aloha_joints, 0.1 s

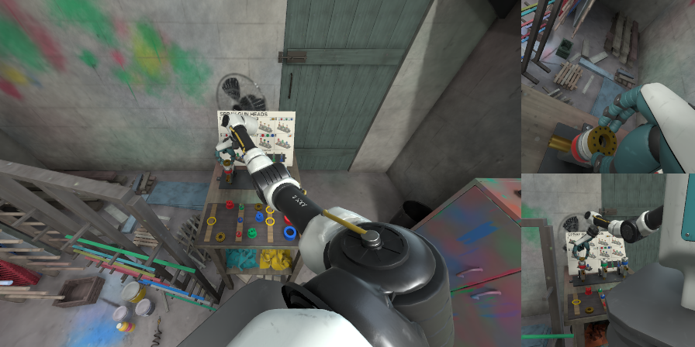R joints 55 18 45 40 -78 -53, 646 -338 973, 0 0 -100, 77 64 0, 30, tips 14 24 124, 24 69 125, 6 70 125, -10 43 56, -22 42 51. Torso joints 433. Base. Head -40 45. Camera 57 -56 1538, 54 -45 -71, -64 -77 0
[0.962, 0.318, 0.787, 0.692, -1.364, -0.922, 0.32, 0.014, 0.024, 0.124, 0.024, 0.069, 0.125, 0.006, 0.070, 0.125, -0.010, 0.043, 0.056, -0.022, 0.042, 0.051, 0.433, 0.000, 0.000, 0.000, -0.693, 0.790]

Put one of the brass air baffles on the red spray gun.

[0.950, 0.320, 0.799, 0.701, -1.354, -0.925, 0.16, 0.014, 0.038, 0.121, 0.023, 0.063, 0.124, 0.006, 0.062, 0.123, -0.010, 0.044, 0.055, -0.021, 0.042, 0.051, 0.433, 0.000, 0.000, 0.000, -0.693, 0.790]
